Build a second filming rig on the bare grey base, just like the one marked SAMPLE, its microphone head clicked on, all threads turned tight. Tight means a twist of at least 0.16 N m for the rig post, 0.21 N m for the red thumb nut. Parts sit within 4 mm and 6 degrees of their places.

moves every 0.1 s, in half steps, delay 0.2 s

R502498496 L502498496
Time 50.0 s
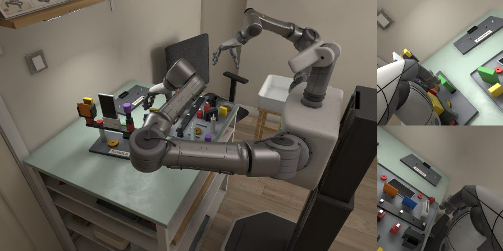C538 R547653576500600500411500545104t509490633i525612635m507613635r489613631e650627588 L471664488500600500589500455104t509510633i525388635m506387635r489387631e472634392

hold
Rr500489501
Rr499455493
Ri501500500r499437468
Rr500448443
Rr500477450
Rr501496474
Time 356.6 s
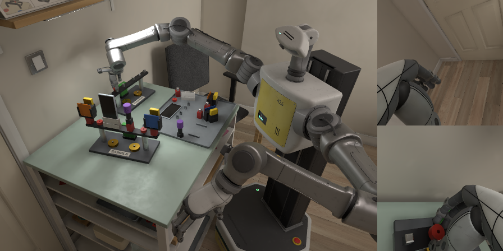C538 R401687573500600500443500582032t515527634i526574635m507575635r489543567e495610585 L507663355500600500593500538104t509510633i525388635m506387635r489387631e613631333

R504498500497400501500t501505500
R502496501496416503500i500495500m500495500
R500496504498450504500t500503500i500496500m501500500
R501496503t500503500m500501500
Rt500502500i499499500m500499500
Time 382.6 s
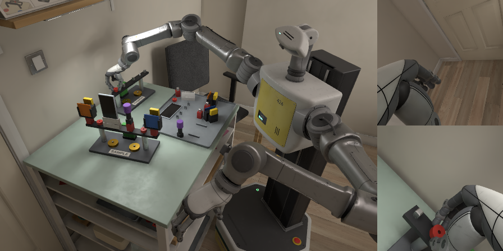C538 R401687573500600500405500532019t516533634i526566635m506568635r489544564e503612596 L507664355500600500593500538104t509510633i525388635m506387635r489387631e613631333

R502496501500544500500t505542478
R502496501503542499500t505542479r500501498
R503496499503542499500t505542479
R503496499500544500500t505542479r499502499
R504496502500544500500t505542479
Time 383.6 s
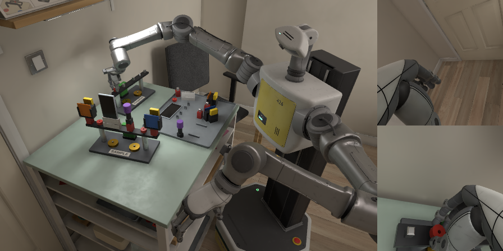C538 R401687573500600500445500584017t516534633i527566635m505568635r488547560e493610582 L507664355500600500593500538104t509510633i525388635m506387635r489387631e613631333

Rt504542479i495479491
Rt502534485i496483493m500483492
Rt501514496i499493498m501493498
R504496500500504500500t500500499i501500500m501500500
Rt500499500m500501500
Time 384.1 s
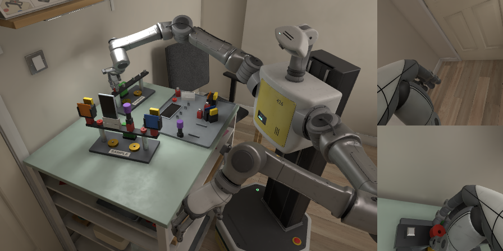C538 R400687573500600500445500584018t516533633i526566635m505568635r488547560e493610582 L507664355500600500593500538104t509510633i525388635m506387635r489387631e613631333

R504498500500496500500i500501500
R504498500500468500500m499500500e513496518
R504498502500436500500t500499500i500502500m500502500
R504498502500418500500t499494500i499506500m500506500r500499503
R502498501500412500500t499494500i499506500m501506500r501497506
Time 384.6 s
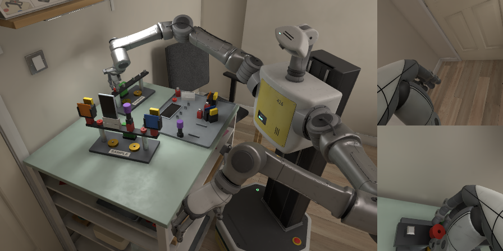C538 R401687573500600500434500575023t515531634i527569635m505570635r488547560e497609587 L507664355500600500593500538104t509510633i525388635m506387635r489387631e613631333

R503498499497412501500t499496500i499504500m501503500r501497507
R503498499497416501500t500500501m501500500r500498507
R502496501498446504500t500501500m501499500r500499505
R502494501498478504500t500501500
Rr500500502
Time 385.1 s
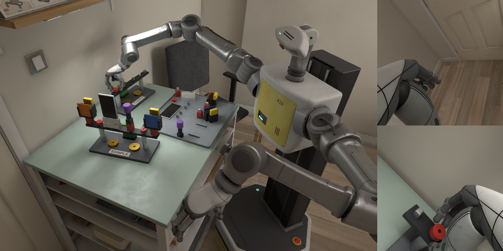C538 R401688573501600501400501508033t515526634i526575635m506575635r489543569e505616600 L507663355500600500593500538104t509510633i525388635m506387635r489387631e613631333

Rt500501500i500498500m500499500
Rt501504500i500495500m500495500
Rt501508500i500492500m500492500
Rt502510500i500495500m500495500
Rt500501500i500494500m500499500
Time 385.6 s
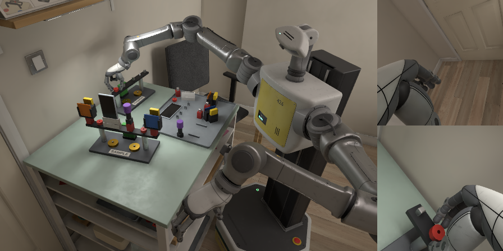C538 R401687573500600500400500506027t515529634i526572636m507572635r489543571e506616601 L507664355500600500593500538104t509510633i525388635m506387635r489387631e613631333

R503498499t501513496i498492498m500492497r500500499
Rt503530488i497484494m499484493r500500497
Rt505538482i496481491m499480490
R503498499500502500500t504533485i497484493m499484492r500500497
R503498499500516500500t504537483i497482493m500482491r500500497
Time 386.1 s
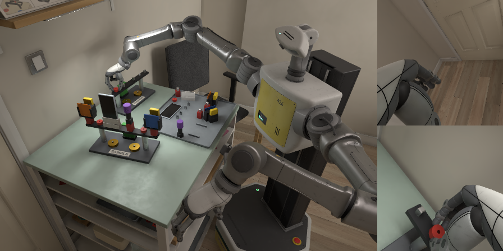C538 R401687573500600500400500506019t516533634i526567635m506568635r489543569e506616601 L507664355500600500593500538104t509510633i525388635m506387635r489387631e613631333

R503496499500532500500t505540480i497480492m500480490r500500497e484480475
R501496498502542501500t505542479i496479492m499479490r500500497
R502496501502544501500t505542479m498477489r500501497
R502496501500544500500t505541479r500501497
R503496504501544498500t505541479r500501497
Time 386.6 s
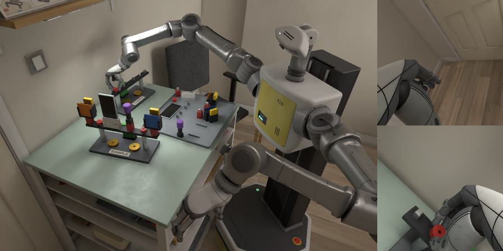C538 R401687572500600500405500532018t516534633i526566635m505569635r489544564e503612596 L507664355500600500593500538104t509510633i525388635m506387635r489387631e613631333

R504496502501544498500t505541479r500501498
R504498502500544500500t505542479r500501498
R504498500502544501500t505542479r500502499
R504498500503544499500t505542479
R504498502501544498500t505542479
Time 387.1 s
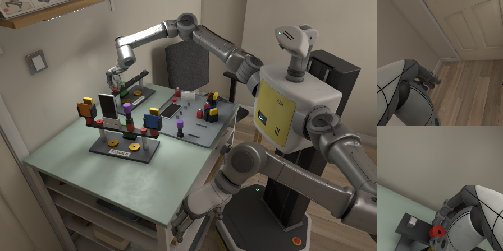C538 R401687573499600500424500565018t516533633i526566635m508569635r489546561e498610589 L507664355500600500593500538104t509510633i525388635m506387635r489387631e613631333

R505498503501544498500t505541479i497482492m498476488
R509498505500530500500t504541479
Rt504540479i497485493m496475487
Rt504540479
Rt505540480i496486494
